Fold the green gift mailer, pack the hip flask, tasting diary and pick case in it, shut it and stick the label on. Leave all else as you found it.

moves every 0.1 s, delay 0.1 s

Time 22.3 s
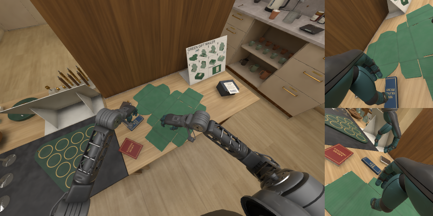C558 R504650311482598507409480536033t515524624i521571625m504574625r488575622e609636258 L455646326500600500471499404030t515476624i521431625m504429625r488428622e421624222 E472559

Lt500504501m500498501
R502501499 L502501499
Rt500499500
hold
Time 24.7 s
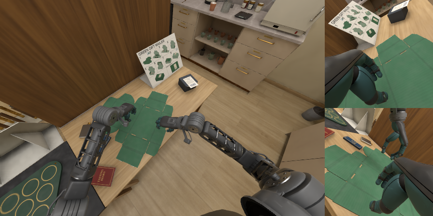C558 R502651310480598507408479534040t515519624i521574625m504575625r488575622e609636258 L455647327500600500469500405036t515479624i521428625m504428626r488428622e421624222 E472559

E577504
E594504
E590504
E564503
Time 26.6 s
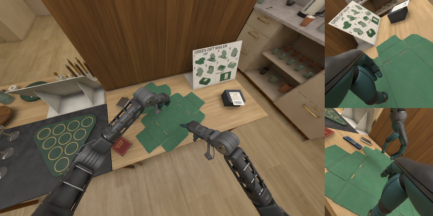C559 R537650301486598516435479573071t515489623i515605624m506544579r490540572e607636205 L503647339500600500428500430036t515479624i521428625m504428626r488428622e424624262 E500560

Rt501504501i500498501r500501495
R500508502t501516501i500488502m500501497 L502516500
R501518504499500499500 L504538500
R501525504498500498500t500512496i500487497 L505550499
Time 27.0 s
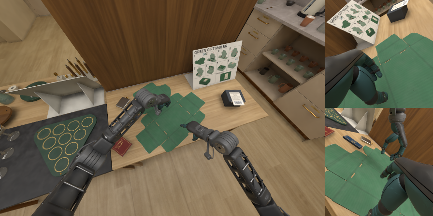C559 R537654302487598515435480573054t516501624i515595626m506544574r490540566e607636205 L504654339500600500428500430036t515479624i521428625m504428626r488428622e425626260 E500560

R501525504498500498500t500509490i500490491 L505548499
R500525505t500511483i500488483 L503540500
R501525505499499499500t500508488i501491486 L501530500
R501522504499499499500t500505492i500497493 L500522500
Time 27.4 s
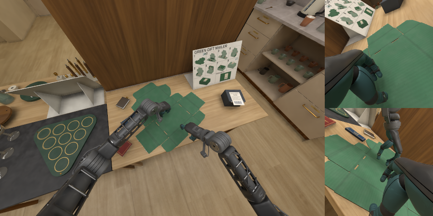C559 R537664303488598513434483573034t516513612i515580613m506544574r490540566e606637205 L506670339500600500428500430036t515479624i521428625m504428626r488428622e427629257 E500560

R500516502499500499500t500501499i500500501 L500516500
R500512501t500505499i500496500m500500498r500500498 L500510500
R500511500t500501500i500499499m501500500r499500500 Lt500499500
R501511499t500504499i501495498m500500499r500500499
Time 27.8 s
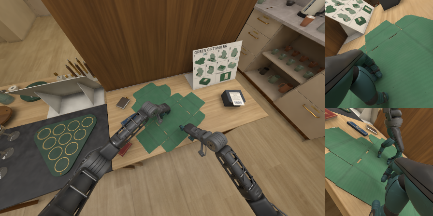C559 R538671305490599511434484573028t516518608i516576609m506544573r490540565e605637205 L506675339500600500428500430037t516480624i521428625m504428625r488428622e428630255 E500560

R500510498t500507499i501493498m500500497r500500497 Lt499497500
R500507499t500499499i500501499m500500499r500500499
Rm500500502r500500502
R500500500t500495500 Lt499497500
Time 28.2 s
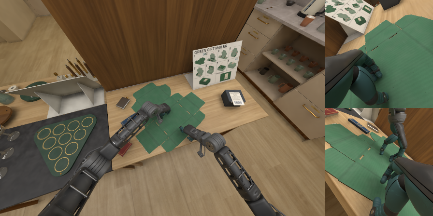C559 R538674304490599511434484573024t516520607i516574608m506544572r490540564e604637204 L506675339500600500428500430037t516480624i521428625m504428625r488428622e428630256 E500560

Lt499496500
hold
R501503499 L499507498500500500500m500500499
R501506499 L499508498t498495499
R501508499 L499509498
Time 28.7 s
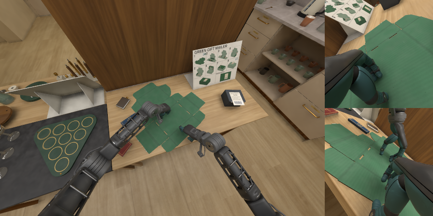C559 R538675304489599512434484573029t516517607i516577608m506544574r490540566e604637204 L506675339500600500428500430037t516480625i521428625m504428625r488428622e428630256 E500560

R501507500 L499510498
R501506500 L499512498t499495499
R500504500 L499513498t500492499i500503500
R500504499 L499514498t500487498i500505499m500502500
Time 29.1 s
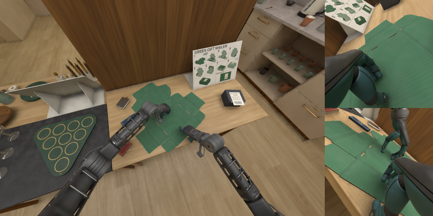C559 R538678305489599512434484573029t516517607i516577608m506544574r490540566e604638204 L506675339500600500428500430037t515481624i521429625m504428625r488428622e428630256 E500560

R501504499 L498515497t501481497i500507499m500503500
L498516497
R501503498 Lt500483497
Lt499487498i500499500
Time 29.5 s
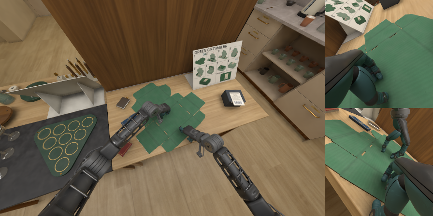C559 R538679305489599512434484573029t516517607i516577608m506544574r490540566e604638204 L506675339500600499428499430032t517479624i521435624m504431624r488428622e429630256 E500560

Lt499490499i500497501
Rt500499500 Lt499493500i500496501m500499501
R500502500 L500516497t499494500i500496501m500498501
R499501501 L500517497t499495500i500495501
R498501502 L499518496t499495500
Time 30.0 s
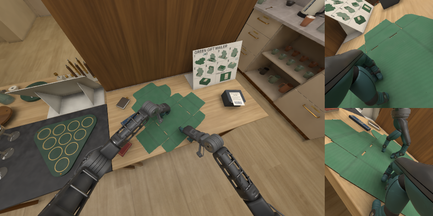C559 R538679305490599511434485573030t516516607i516577608m506544574r490540566e604638204 L506675339500600499428499430034t516481624i521433624m504431625r488428622e429630256 E500560

R498501502
R498502502 Lt499495500i500496501
R497502502
R496501502 Lt499494500
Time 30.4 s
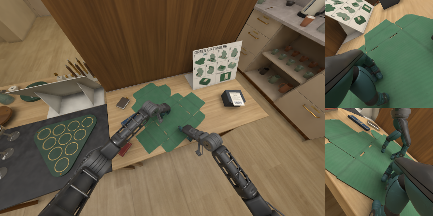C559 R537679306490599512434485573030t516516607i516577608m506544574r490540566e603638205 L506675339500600499428499430035t517482624i521433625m504431625r488428622e429630256 E500560

R496502502
R496502502 Lt499493499i500497500
Rt500503499 Lt499492499
Li500498500
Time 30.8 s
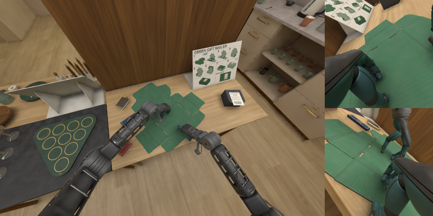C559 R536678307490599511434485573032t516514607i516577608m506544574r490540566e601639207 L506675340500600499428499430037t516483624i521432624m504430625r488428622e429630256 E500560

Rt500504499 Lt500488499i500500501m500500501
Lt500484498i500503500m500501500
R496501501t499505499 Lt501482498i500504500m500502500
R496500501t499505498e495503500 Lt500483498i500502500m500501500
R496498502 Lt500485498
R496497502t499506498 Lt500488499i500501500m500499500
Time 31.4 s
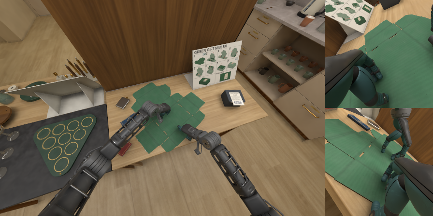C559 R536678307490599511434486574031t516515607i516577608m506544574r490540566e601639207 L506675339500600500428500430035t515482624i521432625m504432625r488428622e429630256 E500560

R495496502 Lt500490499i500499500m500498500
R495495502 Lt500492499
R495494503t500506497 Li501498500m500498500
R496494503t500507496 Li501499500m500499500
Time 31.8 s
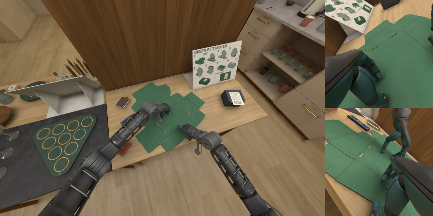C559 R536678307490599511434485573031t515515608i516577608m506544574r490540566e601639207 L506675339500600499428500430036t515482624i520432625m504430625r488428622e429630256 E500560

R495493503 Lt501488499i500501500m500501500
R494492504 Lt501483498i500503500
R494489505t500506496 Lt501480497i500505499m500503499
R494487505t500506495 Lt502482498m500502500
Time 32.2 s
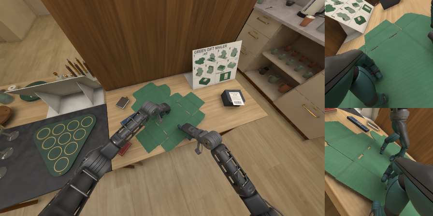C559 R536675308490599511434485573029t516517607i516577608m506544574r490540566e601639208 L506675340500600500428500430032t514479624i520433624m504431624r488428622e429630256 E500560

R496490502t500499500 Lt502489499i500502500m500500501
R499490500t500495502 Lt500494500i500498501m500498501
R499490502 Lt499498500i500496501
R498490503t500497501 Lt499499500i500495501m500497500
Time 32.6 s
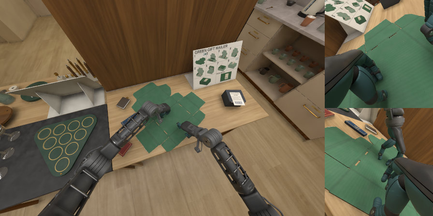C559 R534670309489599512434484573027t516519606i516577608m506544574r490540566e600639210 L506675339500600500428499430026t516475623i521435624m504432624r488428622e429630256 E500560

R497491503 Lm500497501
R497492503 Lt500499501i500495501
R496492503 Lt500500501
R496492504 Li500495501
